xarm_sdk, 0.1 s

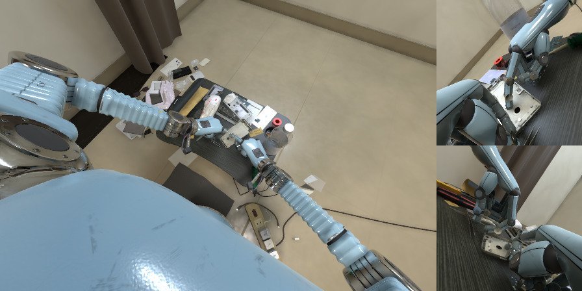R 533 64 272, 4 24 -97, 60 77 21, 0, tips 34 119 86, 32 167 127, 6 63 69, -9 58 62, -21 58 56. L 516 184 298, -6 4 -100, -80 60 7, 0, tips 17 -75 126, 17 -104 127, 6 -69 81, -9 -63 72, -21 -61 63. Camera 276 29 925, 31 19 -93, 52 -86 0
right.set_servo_cartesian([532.9, 63.5, 271.6, 167.7, -6.5, 143.9])
right.set_gripper_position(0)
right.move_thumb(34.2, 119.3, 85.6)
right.move_index(31.8, 166.8, 126.9)
right.move_middle(5.9, 62.7, 68.7)
right.move_ring(-9.2, 58.0, 62.3)
right.move_little(-21.1, 57.8, 56.4)
left.set_servo_cartesian([516.2, 183.6, 297.5, 175.9, -0.2, -126.6])
left.set_gripper_position(0)
left.move_thumb(16.9, -74.6, 126.1)
left.move_index(16.6, -103.9, 127.4)
left.move_middle(6.1, -68.7, 81.0)
left.move_ring(-9.3, -63.0, 71.8)
left.move_little(-20.6, -60.6, 63.0)

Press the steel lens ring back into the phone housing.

right.set_servo_cartesian([531.6, 57.4, 256.2, 171.8, -5.8, 142.6])
right.move_thumb(34.0, 119.1, 86.2)
right.move_index(27.6, 150.6, 135.6)
right.move_middle(5.9, 62.7, 68.5)
right.move_ring(-9.6, 57.9, 63.2)
right.move_little(-20.4, 57.9, 56.0)
left.set_servo_cartesian([516.5, 183.8, 296.1, 175.7, -0.3, -126.6])
left.set_gripper_position(4)
left.move_thumb(16.0, -74.9, 125.9)
left.move_index(16.1, -102.7, 127.4)
left.move_middle(5.8, -69.1, 81.3)
left.move_ring(-9.9, -63.2, 71.9)
left.move_little(-19.8, -60.6, 63.0)
